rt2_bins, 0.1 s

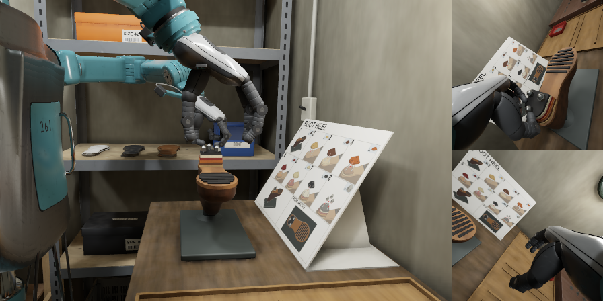R 415 -230 267, 0 0 -100, 100 -10 0, 69, tips 15 5 124, 21 89 126, 4 89 125. L 471 131 189, 0 0 -100, -80 60 0, 14, tips 17 -26 106, 17 -67 108, 6 -44 74. Base. Camera 308 -702 314, 24 96 -15, 97 -24 2

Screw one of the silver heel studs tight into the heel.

0 128 128 128 128 128 128 71 128 128 128 128 128 128 128 128 128 128 128 133 128 128 128 218 128 128 128 128 128 128 128 128 128 128 128 128
